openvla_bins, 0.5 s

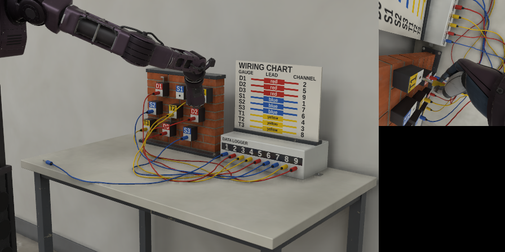R 15 -92 1979, -25 16 95, 33 94 -7, 3, tips 14 28 104, 13 50 105, 6 38 53, -9 37 47, -19 35 42. Base. Camera 561, 0 -98 -22

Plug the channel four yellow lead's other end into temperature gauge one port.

132 127 133 128 127 129 0 128 128 128 128 128 128 128 128 128 128 128 128 128 128 128 128 128 128
